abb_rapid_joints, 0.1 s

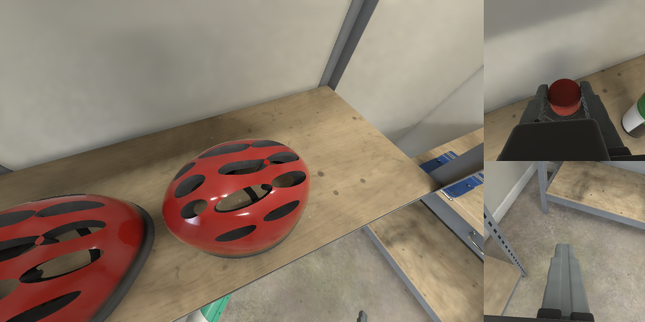R joints 52 -26 89 1 -13 -1, 174 -418 105, 48 -60 -64, -78 -62 0, 0. L joints -30 17 73 -40 -48 52, 507 41 231, 82 8 -57, 10 -100 0, 39. Torso joints 353. Base. Camera 271 2 913, 55 1 -83, 2 -100 0
T_ROB_R: MoveAbsJ [51.6,-25.8,88.8,0.5,-12.7,-0.8], vmax, fine, tool0;
T_ROB_R: g_MoveTo 0.0;
T_ROB_L: MoveAbsJ [-30.0,17.0,72.8,-40.1,-47.9,51.5], vmax, fine, tool0;
T_ROB_L: g_MoveTo 38.5;
Set_torso [353.2];
Set_base [0.0,0.0,0.0];

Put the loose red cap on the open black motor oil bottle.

T_ROB_R: MoveAbsJ [51.6,-25.9,88.9,0.5,-12.7,-0.7], vmax, fine, tool0;
T_ROB_L: MoveAbsJ [-30.1,17.1,71.0,-41.0,-46.8,52.8], vmax, fine, tool0;
T_ROB_L: g_MoveTo 0.0;
Set_base [-0.1,0.0,0.0];
